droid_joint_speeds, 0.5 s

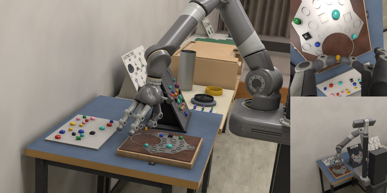R joints 25 31 60 122 -49 46 -18, 474 228 912, 6 12 -99, 43 89 14, 9, tips 0 -19 158, 30 111 168, 0 14 160, -30 110 168. Torso joints 721. Camera 74 1777 1525, 24 -93 -29, -96 -28 8

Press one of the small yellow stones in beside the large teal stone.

[-0.32, -0.16, -0.08, 0.28, -0.03, -0.29, 0.83, 1.00, 0.000, 0.000, 0.000, 0.000, 0.000, 0.000, 0.000, 0.000, 0.000, 0.000, 0.000, 0.000, 0.000]
